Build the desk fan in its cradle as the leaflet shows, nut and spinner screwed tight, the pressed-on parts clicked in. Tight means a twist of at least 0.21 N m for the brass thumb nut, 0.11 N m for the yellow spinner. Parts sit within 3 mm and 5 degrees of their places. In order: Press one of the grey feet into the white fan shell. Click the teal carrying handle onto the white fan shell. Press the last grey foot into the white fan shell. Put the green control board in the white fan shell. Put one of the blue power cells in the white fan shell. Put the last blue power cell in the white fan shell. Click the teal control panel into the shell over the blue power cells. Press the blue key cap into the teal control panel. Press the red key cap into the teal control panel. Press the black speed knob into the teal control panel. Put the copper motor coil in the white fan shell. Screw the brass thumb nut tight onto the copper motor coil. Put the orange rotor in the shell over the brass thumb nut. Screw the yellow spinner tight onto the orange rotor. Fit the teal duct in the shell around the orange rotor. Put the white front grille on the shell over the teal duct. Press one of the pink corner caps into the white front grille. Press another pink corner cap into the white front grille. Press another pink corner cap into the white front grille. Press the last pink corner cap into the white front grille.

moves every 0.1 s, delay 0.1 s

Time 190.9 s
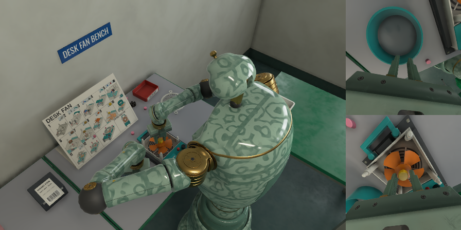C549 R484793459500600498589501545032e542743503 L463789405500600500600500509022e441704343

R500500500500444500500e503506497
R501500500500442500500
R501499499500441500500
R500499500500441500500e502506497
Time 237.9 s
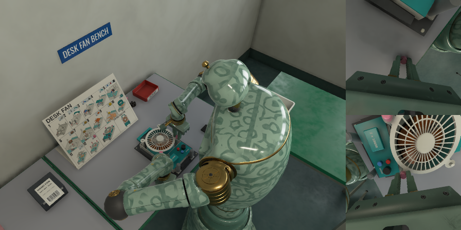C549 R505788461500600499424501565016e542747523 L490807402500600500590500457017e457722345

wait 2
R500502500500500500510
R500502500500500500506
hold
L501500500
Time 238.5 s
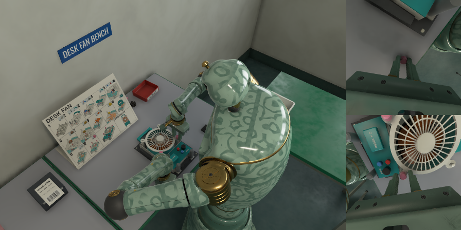C549 R505788462500600499424501565022e543747523 L490807402500600500590500457017e457722345

R501495499
R501488500
R497487503
R491494508
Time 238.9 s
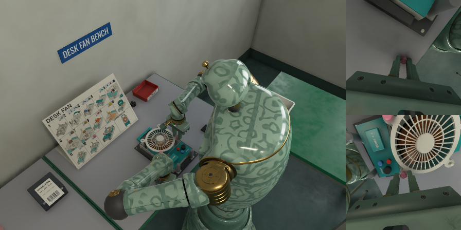C549 R506786461500600499424500565022e541746523 L490807402500600500590500457017e457722345

R490502509
R495508505
R500510501e507510496
R501512500
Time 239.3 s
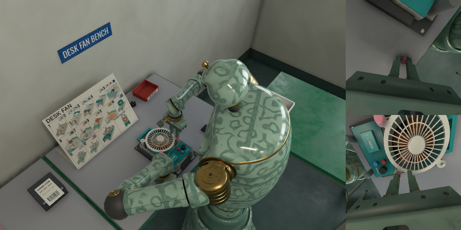C549 R502786464500600499424501565022e542745524 L490807402500600500590500457017e457722345

R501514500
hold
hold
R501514500
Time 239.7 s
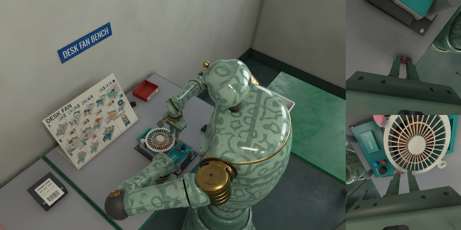C549 R502786464500600498424501565022e543746524 L490807402500600500590500457017e457722345

R501515500
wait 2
R501501501501501501500 L497490505
R501488503501504501512 L494481511500501500500
R503481512501515501500 L489477522500503500500
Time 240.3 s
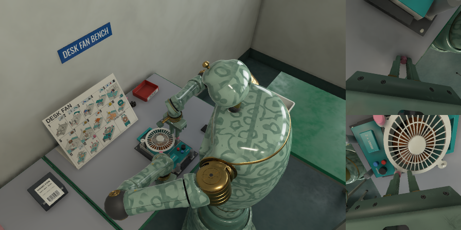C549 R502785464500600498424501566023e541744525 L489805403500600500590500457017e456719347

R505482521501526501500e509480517 L486479532500505500500
R506492528501535500500e520485518 L483481539500505500500
R506502532500540500500e528489517 L481481542500505500500
R507508533500540500500e531491515 L480482542500506500500
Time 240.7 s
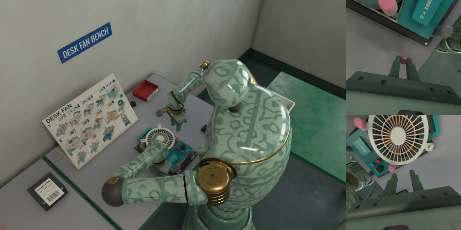C549 R504780474500600499458500591034e549737532 L483796418500600500587500451017e454713358

R507509530501537500500e528492512 L481482541500506500500
R505506518501523500500 L480482541501505500500
L480482541501505500500
L480483542501506501500
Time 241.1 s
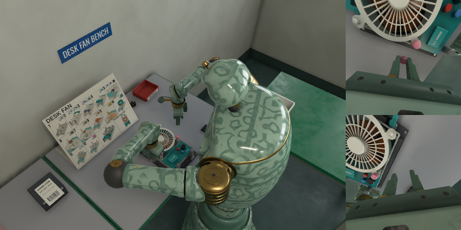C549 R506783484500600500499500600034e557735536 L476789433501600500583499445017e455710368

L480485542500506501500
R500500500500500500500 L482490539500505501500
L484496535501504500500
L488504525501503500500
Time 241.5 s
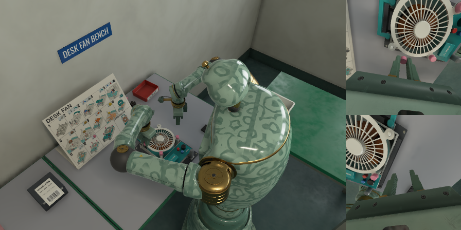C549 R506783484500600500500500600034e557735536 L466783453501600499578499437017e461709385

L492509514501502501500
L497507506
hold
hold
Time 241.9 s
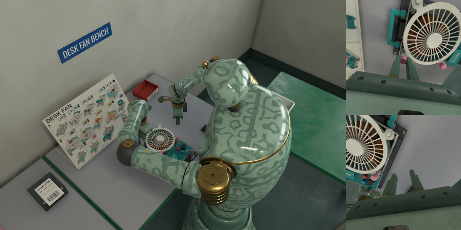C549 R506783484500600500500500600034e557735536 L463785459500600500576500435017e463712388

hold
L500500499
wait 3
L500501499
L500503499
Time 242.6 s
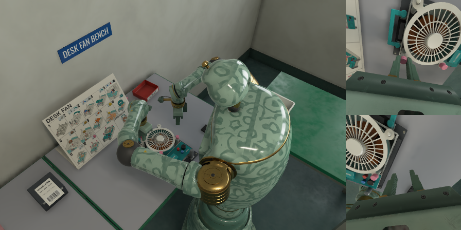C549 R506783484500600500500500600034e557735536 L463785459500600500576500435017e463712388

L500506499
L500509499
L500508499
L500505500
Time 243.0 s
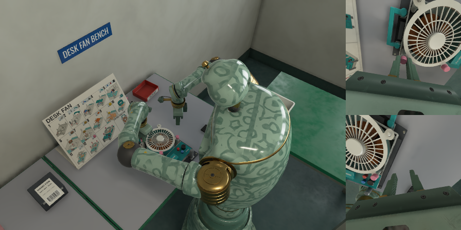C549 R506783484500600500500500600034e557735536 L463789459500600501576500436017e463714388

L500503500499500500500
hold
hold
L500503499500500500510
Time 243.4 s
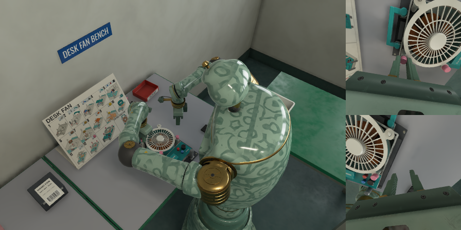C549 R506783484500600500500500600034e557735536 L463789459500600500576500436017e463714389

L500503499500500500506
hold
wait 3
L500499500
L501489500
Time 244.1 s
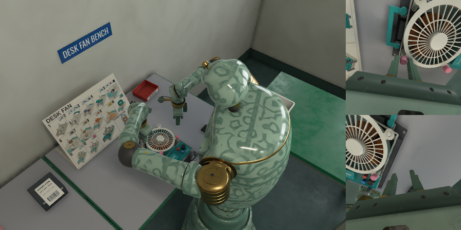C549 R506783484500600500500500600034e557735536 L463790459500600500576500436023e463715389

L500482500
L494488505
L490498509
L492505507
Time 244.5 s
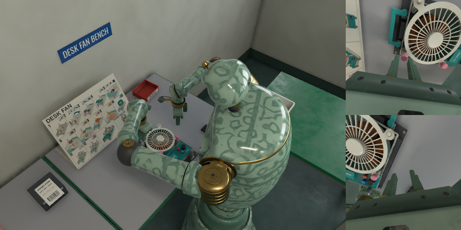C549 R506783484500600500500500600034e557735536 L462785460500600500576500436023e464712390

L498508503
L500510500
L500513499
L500514499
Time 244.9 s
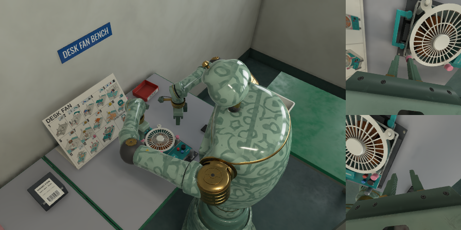C549 R506783484500600500500500600034e557735536 L460786461500600500576499435023e465714391

hold
hold
L500500499
L500488497
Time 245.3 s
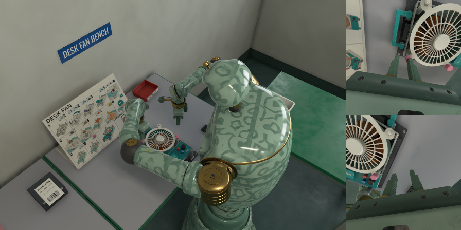C549 R506783484500600500500500600034e557735536 L460786461501600499576499435022e465714391

L501480488501496501500
L504480476501493501540
L505490463501489500540
L505498454500486500530
